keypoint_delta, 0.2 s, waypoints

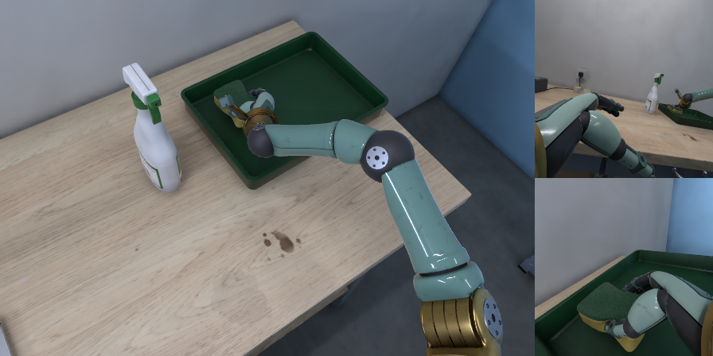R -10 681 595, -57 64 51, 67 1 74, 40, tips 12 14 105, 18 67 106, 4 68 106. L -73 610 -81, 41 42 81, 80 26 -54, 81, tips 13 10 103, 18 -89 104, 3 -89 105. Camera 736, 6 85 52, 100 -6 0

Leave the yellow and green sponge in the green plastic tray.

R500523500509500512490500490t500505499i500497500m500497500 L500500500500500499501500499
